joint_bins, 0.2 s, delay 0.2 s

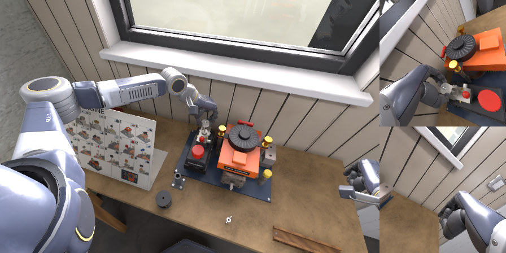R joints 98 67 -107 116 17 -37 53, 484 -365 188, 41 -6 -91, 91 -10 41, 0, tips 21 44 80, 17 48 125, 6 44 74, -10 40 66, -22 38 60. L joints 42 84 -97 82 93 -46 -14, 562 114 179, 0 0 -100, -62 78 0, 24, tips 15 -28 124, 24 -67 126, 7 -66 125, -10 -43 56, -22 -41 51. Torso joints 621. Base. Camera 107 24 690, 61 21 -76, 32 -95 0

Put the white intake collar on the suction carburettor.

127 130 129 129 130 127 128 0 128 128 128 128 128 128 128 128 128 128 128 128 128 128 128 128 128 124 127 129 132 127 24 128 128 128 128 128 128 128 128 128 128 128 128 128 128 128 126 128 128 128
